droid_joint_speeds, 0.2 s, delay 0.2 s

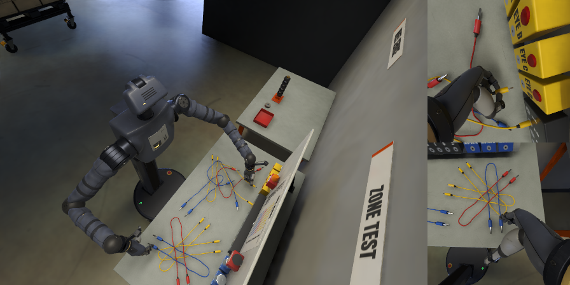R joints -25 50 29 116 74 -85 35, 346 -385 137, -28 58 -77, 85 -23 -48, 96, tips 15 -12 123, 21 106 124, 4 106 125, -13 107 122, -28 104 102. L joints 50 40 -60 68 63 -58 137, 667 260 52, 50 -67 -56, 8 -61 79, 1, tips 17 -34 106, 18 -57 108, 7 -45 63, -10 -43 56, -22 -42 51. Torso joints 814. Base. Camera 638 -401 1311, -25 52 -82, 82 57 11

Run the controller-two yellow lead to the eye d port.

[-0.01, 0.00, 0.01, 0.01, 0.00, 0.00, 0.00, 0.00, 0.000, 0.000, 0.000, 0.000, 0.000, 0.000, 0.000, 0.000, 0.000, 0.000, 0.000, 0.000, 0.000, 0.000, 0.000, 0.15, -0.19, 0.03, -0.43, 0.14, -0.11, -0.32, 1.00, 0.000, 0.000, 0.000, 0.000, 0.000, 0.000, 0.000, 0.000, 0.000, 0.000, 0.000, 0.000, 0.000, 0.000, 0.000, 0.000, 0.000, 0.000, 0.00]
